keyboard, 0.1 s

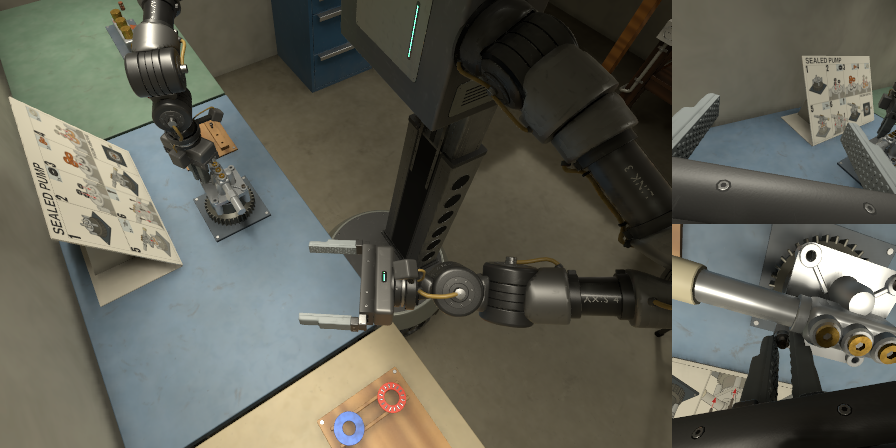R -308 750 609, 0 100 0, 88 0 -47, 12. L -29 564 256, -99 7 8, 8 5 100, 110. Base. Camera 868, 1 84 54, 100 -1 0

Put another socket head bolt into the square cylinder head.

R> a1 r2 z11
